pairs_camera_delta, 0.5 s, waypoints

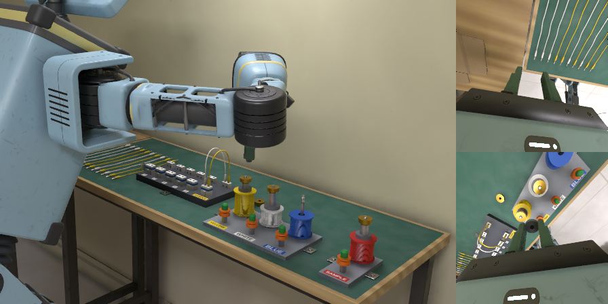R 52 1 1386, -4 95 31, 8 31 -95, 25. L -507 -130 1816, -4 95 30, 73 23 -64, 39. Base. Camera 605, 3 -95 -30

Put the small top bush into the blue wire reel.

R: position x=+122 y=+25 z=-77 rotation rx=+0.0 ry=-2.2 rz=-1.1 grip=-24 | L: position x=+0 y=+0 z=+0 rotation rx=+0.1 ry=+0.0 rz=+0.0 | base forward=+0 left=+0 turn_left=+0.0
